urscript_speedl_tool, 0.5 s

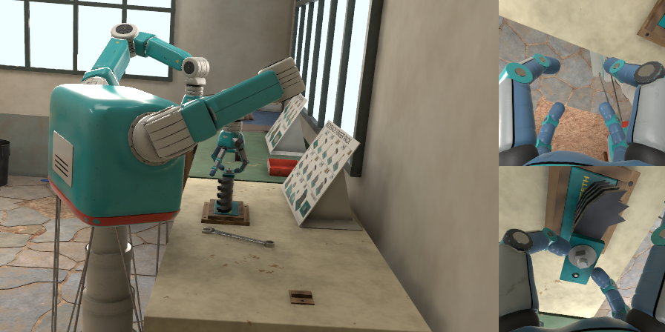R -29 413 1630, 0 100 1, -88 0 48, 34, tips 0 -24 111, 95 0 109, 0 24 111, -95 0 109. L -166 339 1821, -1 100 -1, 92 1 -38, 64, tips 0 39 123, 38 0 123, 0 -39 123, -39 0 123. Base. Camera 549, 2 23 97, 100 -8 0

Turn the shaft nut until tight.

speedl(in_tool([0.029, -0.045, -0.098, -0.01, -0.01, -0.08]), a=5) # right
rq_move(185) # right
set_thumb([0.000, 0.000, 0.000]) # right
set_index([0.000, 0.000, 0.000]) # right
set_middle([0.000, 0.000, 0.000]) # right
set_ring([0.000, 0.000, 0.000]) # right
speedl(in_tool([0.000, 0.000, 0.000, 0.00, 0.00, 0.00]), a=5) # left
rq_move(126) # left
set_thumb([0.000, 0.000, 0.000]) # left
set_index([0.000, 0.000, 0.000]) # left
set_middle([0.000, 0.000, 0.000]) # left
set_ring([0.000, 0.000, 0.000]) # left
set_base([0.000, 0.000, 0.000])
